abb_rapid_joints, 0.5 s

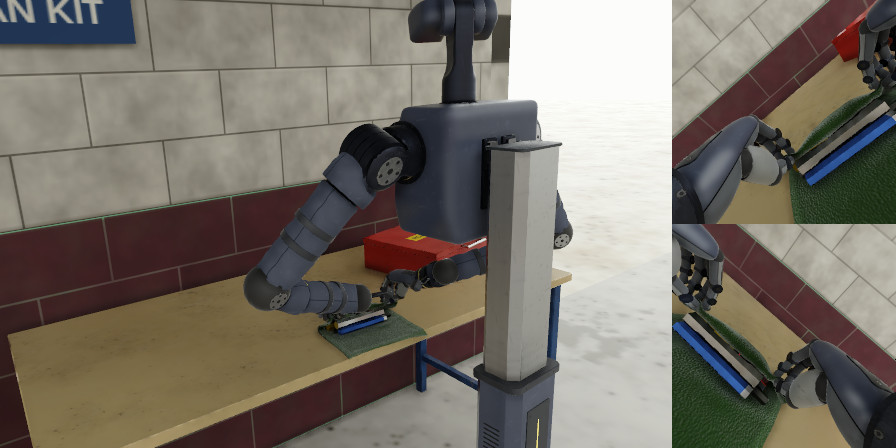R joints -5 36 -54 108 -52 -43 84, 403 -114 57, 46 9 -88, 87 18 47, 0, tips 19 45 122, 24 60 126, 4 55 125, -13 51 121, -28 53 110. L joints 25 38 -89 106 -45 -61 100, 418 78 60, 45 -11 -88, -86 21 -47, 0, tips 18 -44 122, 24 -58 126, 4 -55 126, -12 -49 122, -28 -51 110. Torso joints 872. Base. Camera -714 912 697, 77 -58 -25, -61 -79 -4
T_ROB_R: MoveAbsJ [-5.5,36.2,-53.5,108.3,-52.1,-42.9,84.3], vmax, fine, tool0;
T_ROB_R: g_MoveTo 0.0;
T_ROB_R: Set_thumb [19.1,45.4,122.0];
T_ROB_R: Set_index [24.2,59.9,126.5];
T_ROB_R: Set_middle [3.8,55.1,124.6];
T_ROB_R: Set_ring [-12.6,50.8,121.4];
T_ROB_R: Set_little [-27.9,52.6,109.5];
T_ROB_L: MoveAbsJ [24.7,38.4,-89.4,106.0,-44.9,-60.5,99.6], vmax, fine, tool0;
T_ROB_L: g_MoveTo 0.0;
T_ROB_L: Set_thumb [17.8,-43.9,122.2];
T_ROB_L: Set_index [24.2,-57.6,125.9];
T_ROB_L: Set_middle [3.6,-55.1,125.8];
T_ROB_L: Set_ring [-12.4,-49.0,121.7];
T_ROB_L: Set_little [-27.7,-51.4,109.6];
Set_torso [872.1];
Set_base [0.0,0.0,0.0];

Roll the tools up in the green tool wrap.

T_ROB_R: MoveAbsJ [-5.7,36.2,-53.5,108.2,-52.9,-42.6,84.7], vmax, fine, tool0;
T_ROB_R: Set_thumb [18.6,68.1,110.0];
T_ROB_R: Set_index [20.1,40.1,118.2];
T_ROB_R: Set_middle [4.2,49.2,121.7];
T_ROB_R: Set_ring [-12.6,50.7,121.4];
T_ROB_R: Set_little [-27.7,53.1,109.5];
T_ROB_L: MoveAbsJ [24.3,38.4,-89.5,105.8,-46.0,-60.7,100.1], vmax, fine, tool0;
T_ROB_L: Set_thumb [18.5,-66.8,110.5];
T_ROB_L: Set_index [19.6,-39.9,118.5];
T_ROB_L: Set_middle [4.4,-45.6,121.1];
